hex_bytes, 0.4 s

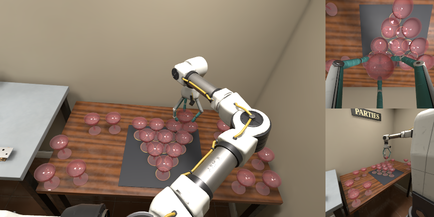R 169 764 725, 0 100 0, -86 0 52, 76, tips 0 -44 199, 39 23 199, -39 22 199. Base. Camera 1733, 5 70 71, 100 -7 0

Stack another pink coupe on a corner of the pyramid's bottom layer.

80780276D8008008008438007A180185A8328027A7836802800800800
